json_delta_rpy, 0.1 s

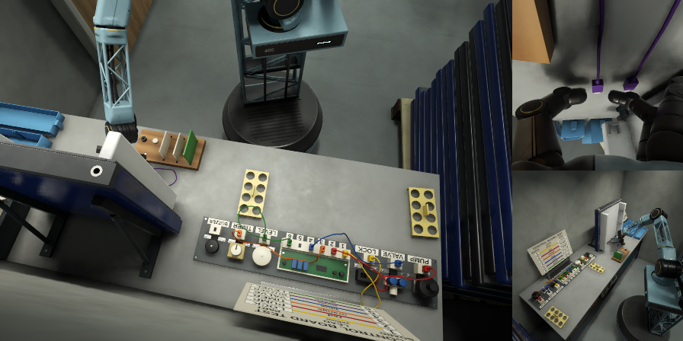R 460 -729 25, 5 -50 -86, 98 -12 13, 34, tips 0 -30 158, 30 122 159, 0 28 160, -30 125 157. Base. Camera 993 -209 1140, -36 3 -93, 15 99 -3

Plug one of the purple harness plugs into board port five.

{"arm": {"position": {"x": -0.3, "y": 0.0, "z": -0.4}}}
